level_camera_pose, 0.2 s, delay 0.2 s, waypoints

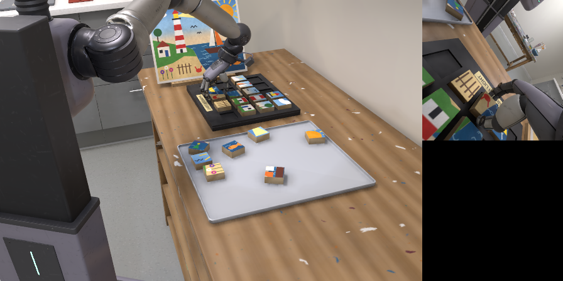R -12 570 1260, 7 99 10, -96 9 -27, 39, tips 12 13 104, 19 65 105, 6 65 105, -8 36 47. Base. Camera 610, -3 51 86, 100 5 0
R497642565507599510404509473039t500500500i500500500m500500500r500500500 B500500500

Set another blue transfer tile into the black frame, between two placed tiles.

R497644565500600500404500472024t501514498i499492499m500493498 B500500501
